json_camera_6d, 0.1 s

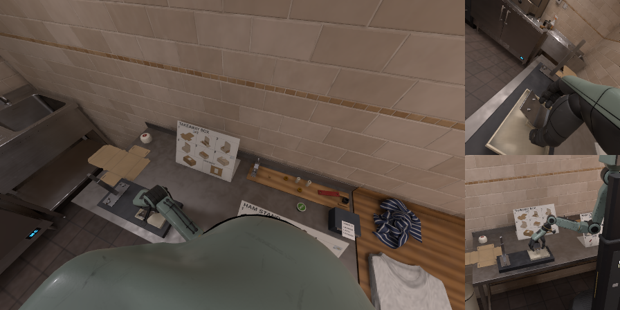R -425 276 809, -2 59 81, -94 -30 20, 63, tips 19 15 149, 31 97 150, 8 97 150, -13 49 78. Base. Head 24 53. Camera 913, 0 -60 -80
{"arm": {"position": [-0.425, 0.276, 0.809], "rotation": [-0.354, 0.750, -0.559, -0.935, -0.295, 0.196], "gripper": 0.063, "thumb": [0.019, 0.015, 0.149], "index": [0.031, 0.097, 0.150], "middle": [0.008, 0.097, 0.150], "ring": [-0.013, 0.049, 0.078]}, "base": [0.000, 0.000, 0.000], "head": [0.418, 0.925]}

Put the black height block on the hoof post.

{"arm": {"position": [-0.424, 0.262, 0.792], "rotation": [-0.354, 0.750, -0.558, -0.935, -0.296, 0.196], "gripper": 0.063, "thumb": [0.019, 0.015, 0.149], "index": [0.031, 0.097, 0.150], "middle": [0.008, 0.097, 0.150], "ring": [-0.013, 0.048, 0.079]}, "base": [0.000, 0.000, 0.000], "head": [0.418, 0.925]}
